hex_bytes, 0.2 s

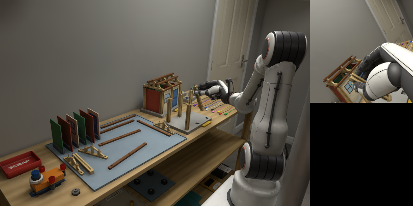R 252 391 1219, -84 30 45, 40 -22 89, 12, tips 21 50 176, 33 83 178, 8 84 177, -14 61 79, -31 59 72. Base. Camera 616, 1 36 93, 100 -4 0

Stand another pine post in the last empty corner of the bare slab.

6C3A1173764F9BB9B2FFF800800800800800800800800800800800800800800800800800800
